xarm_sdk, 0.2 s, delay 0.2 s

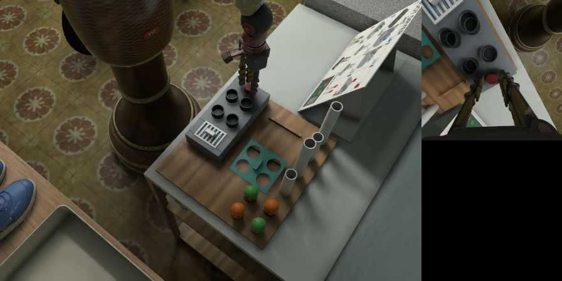R 561 124 90, 0 -1 -100, -95 30 0, 40. Camera 1053 -411 1067, -38 28 -88, 64 76 -3
arm.set_servo_cartesian([560.6, 123.6, 90.2, -179.9, -0.6, -107.6])
arm.set_gripper_position(255)

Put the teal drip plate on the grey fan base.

arm.set_servo_cartesian([562.3, 122.7, 104.5, -180.0, -0.5, -107.6])
